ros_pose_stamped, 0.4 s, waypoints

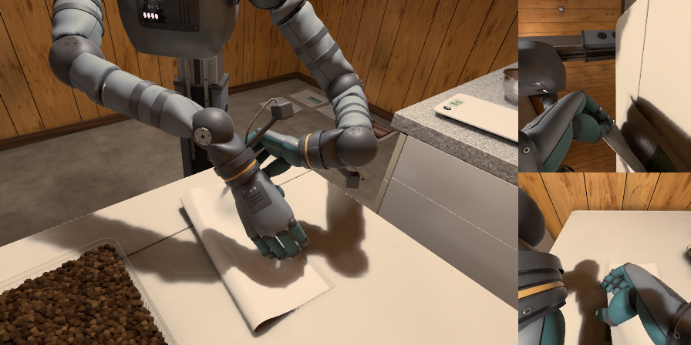R 381 289 790, -38 41 -83, 87 46 -16, 36, tips 15 21 124, 21 72 125, 4 72 125, -13 73 122, -28 75 109. L 299 181 824, 31 -75 -58, 89 45 -10, 0, tips 13 -41 124, 22 -48 125, 3 -49 126, -13 -47 122, -28 -49 110. Camera 771 253 1192, -80 -6 -60, -12 99 6
right_pose: {position: {x: 0.3813, y: 0.2886, z: 0.7902}, orientation: {x: -0.512, y: -0.808, z: -0.077, w: 0.281}}
right_gripper: {position: 0.0363}
right_thumb: {thumb_x: 0.0153, thumb_y: 0.0207, thumb_z: 0.1244}
right_index: {index_x: 0.0209, index_y: 0.0720, index_z: 0.1253}
right_middle: {middle_x: 0.0040, middle_y: 0.0720, middle_z: 0.1252}
right_ring: {ring_x: -0.0126, ring_y: 0.0725, ring_z: 0.1216}
right_little: {little_x: -0.0276, little_y: 0.0747, little_z: 0.1091}
left_pose: {position: {x: 0.2986, y: 0.1808, z: 0.8238}, orientation: {x: 0.447, y: 0.770, z: -0.276, w: 0.363}}
left_gripper: {position: 0.0000}
left_thumb: {thumb_x: 0.0132, thumb_y: -0.0414, thumb_z: 0.1239}
left_index: {index_x: 0.0225, index_y: -0.0482, index_z: 0.1250}
left_middle: {middle_x: 0.0026, middle_y: -0.0490, middle_z: 0.1256}
left_ring: {ring_x: -0.0128, ring_y: -0.0471, ring_z: 0.1217}
left_little: {little_x: -0.0277, little_y: -0.0493, little_z: 0.1096}

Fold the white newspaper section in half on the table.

right_pose: {position: {x: 0.3810, y: 0.2876, z: 0.7864}, orientation: {x: -0.512, y: -0.807, z: -0.074, w: 0.284}}
right_gripper: {position: 0.0362}
right_thumb: {thumb_x: 0.0152, thumb_y: 0.0209, thumb_z: 0.1244}
right_index: {index_x: 0.0209, index_y: 0.0719, index_z: 0.1253}
right_middle: {middle_x: 0.0039, middle_y: 0.0719, middle_z: 0.1252}
right_ring: {ring_x: -0.0146, ring_y: 0.0845, ring_z: 0.1226}
right_little: {little_x: -0.0276, little_y: 0.0754, little_z: 0.1095}
left_pose: {position: {x: 0.2988, y: 0.1802, z: 0.8244}, orientation: {x: 0.446, y: 0.770, z: -0.275, w: 0.364}}
left_thumb: {thumb_x: 0.0158, thumb_y: -0.0379, thumb_z: 0.1229}
left_index: {index_x: 0.0220, index_y: -0.0593, index_z: 0.1265}
left_middle: {middle_x: 0.0033, middle_y: -0.0591, middle_z: 0.1251}
left_ring: {ring_x: -0.0133, ring_y: -0.0613, ring_z: 0.1226}
left_little: {little_x: -0.0291, little_y: -0.0619, little_z: 0.1101}
